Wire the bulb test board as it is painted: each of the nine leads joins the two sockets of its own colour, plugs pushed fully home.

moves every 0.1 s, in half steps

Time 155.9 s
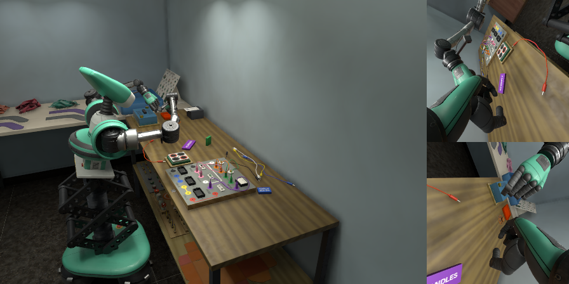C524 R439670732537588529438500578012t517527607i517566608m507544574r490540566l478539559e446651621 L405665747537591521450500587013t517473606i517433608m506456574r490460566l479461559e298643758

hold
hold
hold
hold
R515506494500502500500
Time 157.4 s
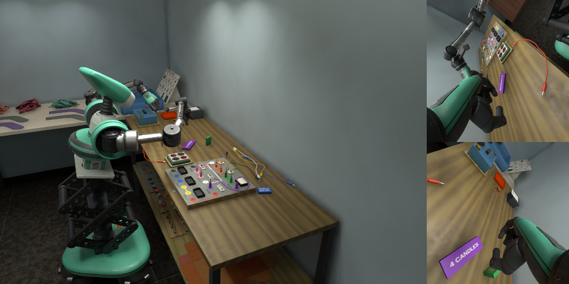C524 R460679720527596505483500599012t517527607i517566608m507544574r490540566l478539559e449652613 L405664746536591521450500587013t517473606i517433608m506456574r490460566l479461559e298643758

R542516477499538514500
R542518477500538517500
R542516477501538516500
R542514477502538514500
R542514477502538514500
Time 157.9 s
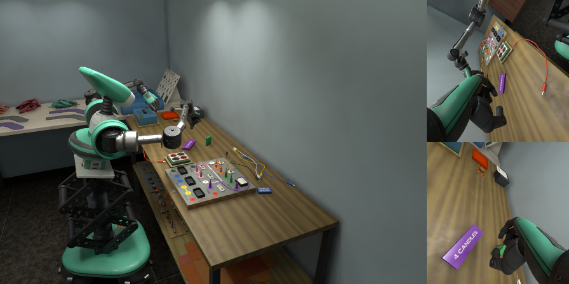C524 R471683714514599498517499599012t517527607i517566608m507544574r490540566l478539559e450654609 L405665746536591521450500587013t517473606i517433608m506456574r490460566l479461559e298643758

R542516477504536515500
R542516477504536515500
R542516477505538514500e503502482
R542516477508538513500
R541516476508538513500
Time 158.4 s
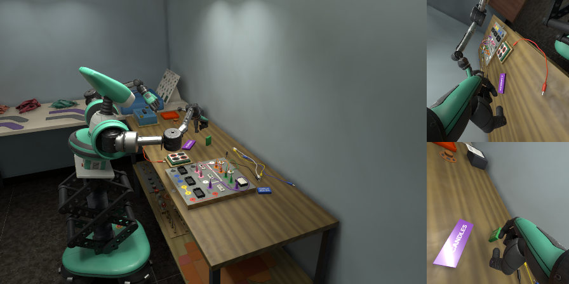C524 R482687708500600500548500588012t517527607i517566608m507544574r490540566l478539559e451655605 L405665746536591521450500587013t517473606i517433608m506456574r490460566l479461559e298643758

R541516476508538513500
R541516478509536512500
R542516477510536510500
R541516476512538511500
R541516476512538511500
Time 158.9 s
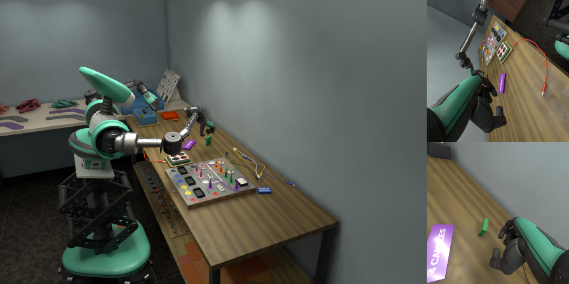C524 R491691703492599509572500569012t517527607i517566608m507544574r490540566l478539559e451658601 L405664746536591521450500587013t517473606i517433608m506456574r490460566l479461559e298643758

R541516476511538508500
R541514478512538507500
R540516477514538508500e500506483
R541518476514538508500
R541516476514536505500
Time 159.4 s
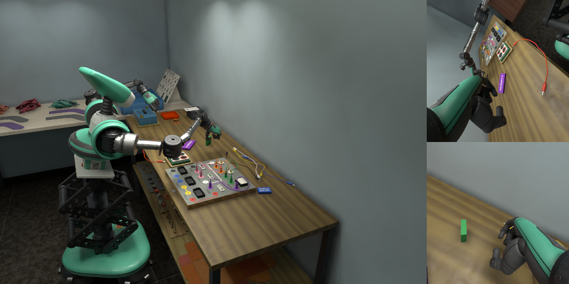C524 R503696697489596525593500538012t517527607i517566608m507544574r490540566l478539559e451661597 L405664746536591521450500587013t517473606i517433608m506456574r490460566l479461559e298643758

R540516477515536504500
R542516477515538504500
R540516477516538502500
R540516477514538501500
R542520477514536501500
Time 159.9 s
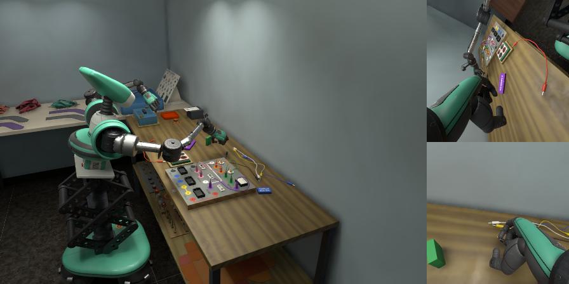C524 R513700692498592540600500506012t517527607i517566608m507544574r490540566l478539559e451665594 L405664746536591521450500587013t517473606i517433608m506456574r490460566l479461559e298643758

R550530473513532500500
R552540471511526498500
R538544479506516499500
R520538490e498508503
R505524496
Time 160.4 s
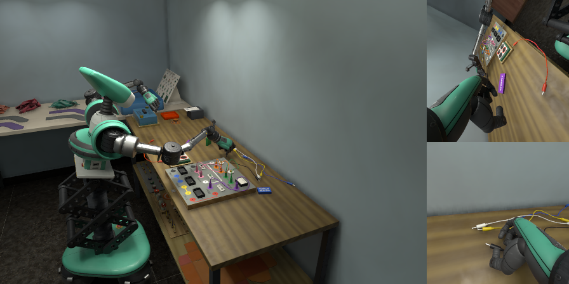C524 R524709687506588547599501487012t517527607i517566608m507544574r490540566l478539559e450669595 L405665746536591521450500587013t517473606i517433608m506456574r490460566l479461559e298643758

hold
hold
R500498500
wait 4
R500512497
R501524496
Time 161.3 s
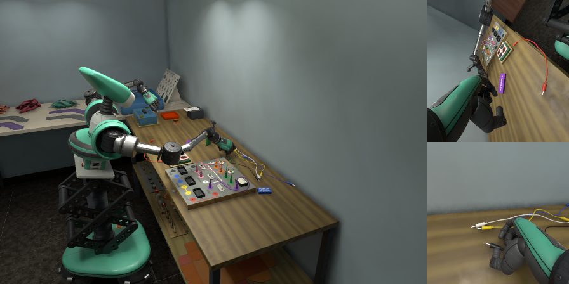C524 R524711686506588547599500487012t517527607i517566608m507544574r490540566l478539559e450669595 L405664746536591521450500587013t517473606i517433608m506456574r490460566l479461559e298643758

R501530496
R500526497
R498522499
R498516499
hold
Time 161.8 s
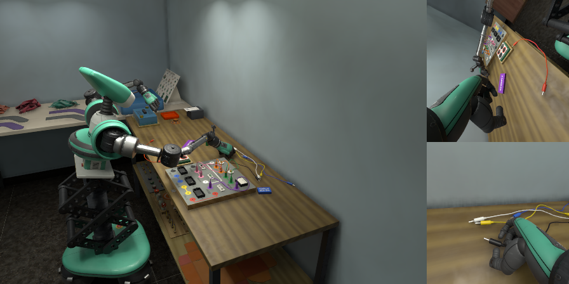C524 R524717686506588547599500487012t517528606i517566608m507544574r490540566l478539559e449672595 L405664746537591521450500587013t517473606i517433608m506456574r490460566l479461559e298643758

R500508500
hold
hold
Rt500504500i500495500
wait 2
Rt500503501i501496501
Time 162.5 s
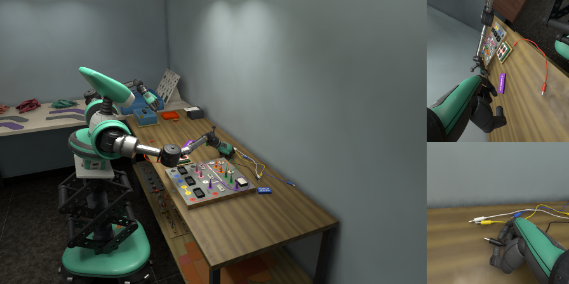C524 R524717686506588547599500487007t518531606i518562607m507544574r490540566l478539559e449672595 L405664746536591521450500587013t517473606i517433608m506456574r490460566l479461559e298643758

Ri501496501
Ri500496500
Rt499503500i500495500
Rt499503500i500495500
Rt500502499i501498499
